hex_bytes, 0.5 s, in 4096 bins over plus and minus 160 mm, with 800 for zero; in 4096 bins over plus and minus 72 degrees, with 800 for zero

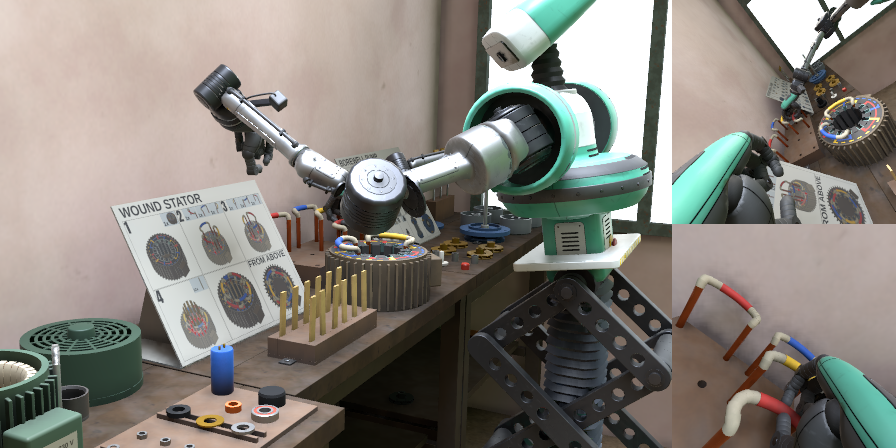R 9 390 2057, -26 95 14, -84 -30 44, 0, tips 17 35 106, 20 56 108, 6 44 71, -10 40 63, -21 39 57. L -138 189 1550, 8 96 28, -30 29 -91, 13, tips 18 -27 106, 17 -67 108, 6 -43 74, -10 -40 66, -22 -39 60. Base. Camera 1250, 0 18 98, 100 -1 0

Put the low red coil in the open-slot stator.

7FB872697800800800FFF80480F7F98008008008018017C28028097C87F380E7DC800800800800800800DD8800800800800800800800800800800800800800800800800800800
